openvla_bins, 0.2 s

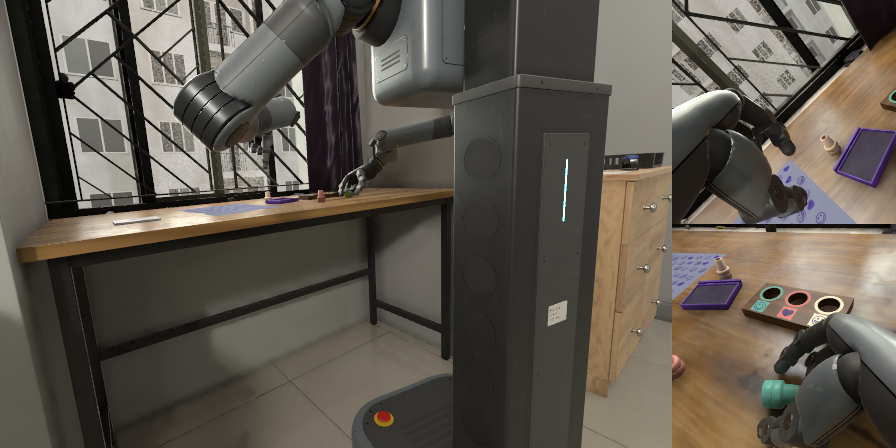R 52 -111 1154, -28 82 -50, -77 12 63, 28, tips 17 16 124, 26 77 125, 6 44 75, -13 40 67. L -223 -193 980, -8 88 47, 36 46 -81, 18, tips 17 -22 124, 26 -70 125, 6 -44 75, -13 -40 66. Base. Camera 854, -5 -99 -16

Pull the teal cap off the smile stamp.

128 128 128 128 128 128 57 128 132 128 128 124 128 128 128 128 128 128 128 128 128 128 128 128 128 49 128 128 128 128 128 128 128 128 128 128 128 128 128 128 128
